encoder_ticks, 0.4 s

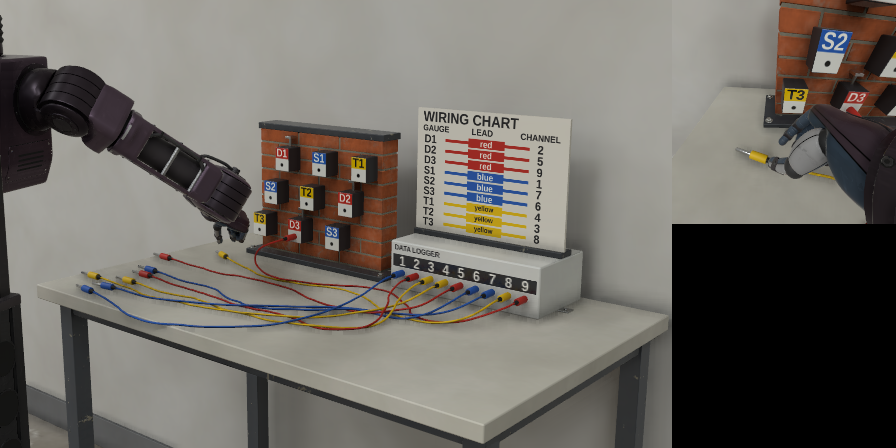R joints 44 38 -62 88 13 -56 111, 614 -157 55, 38 42 -82, 75 -67 0, 11, tips 13 23 104, 13 55 105, 6 36 62, -9 34 55, -18 33 50. Torso joints 719. Base. Camera -1294 -1157 561, 91 35 -22, 36 -93 0
2551,2477,1341,3046,2196,1413,3316,11,13,23,104,13,55,105,6,36,62,-9,34,55,-18,33,50,719,0,0,2048

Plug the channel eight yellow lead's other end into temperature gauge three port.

2556,2436,1338,2980,2192,1446,3308,10,13,23,104,13,56,105,5,36,62,-9,34,55,-17,33,50,719,0,0,2048
